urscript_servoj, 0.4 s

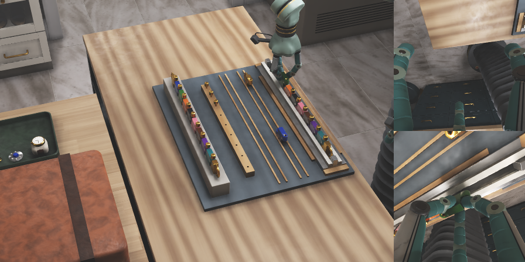R joints 89 91 -98 126 -124 98 -1, 309 -442 955, 0 3 -100, -99 -11 0, 11, tips 0 -15 147, 10 6 145, -12 7 147. L joints 112 30 -92 87 -115 124 -74, 520 153 1175, 0 0 -100, 0 -100 0, 142, tips 0 82 147, 71 -41 147, -71 -41 147. Torso joints 411. Base. Camera 1487 592 2136, -46 -57 -67, -77 64 -2
servoj([1.5495, 1.5894, -1.7052, 2.1999, -2.1650, 1.7115, -0.0242]) # right
rq_move(235) # right
set_thumb([0.000, -0.015, 0.147]) # right
set_index([0.010, 0.006, 0.145]) # right
set_middle([-0.012, 0.007, 0.147]) # right
servoj([1.9492, 0.5197, -1.6030, 1.5213, -2.0026, 2.1611, -1.3000]) # left
rq_move(0) # left
set_thumb([0.000, 0.082, 0.147]) # left
set_index([0.071, -0.041, 0.147]) # left
set_middle([-0.071, -0.041, 0.147]) # left
set_torso([0.411])
set_base([0.000, 0.000, 0.0000])

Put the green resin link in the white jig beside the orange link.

servoj([1.5148, 1.5822, -1.7301, 2.1913, -2.1557, 1.6340, 0.0149]) # right
rq_move(255) # right
set_thumb([0.000, -0.010, 0.145]) # right
set_index([0.006, 0.004, 0.143]) # right
set_middle([-0.006, 0.003, 0.144]) # right
servoj([1.9492, 0.5203, -1.6028, 1.5222, -2.0025, 2.1612, -1.2997]) # left
set_base([0.000, 0.000, -0.0001])
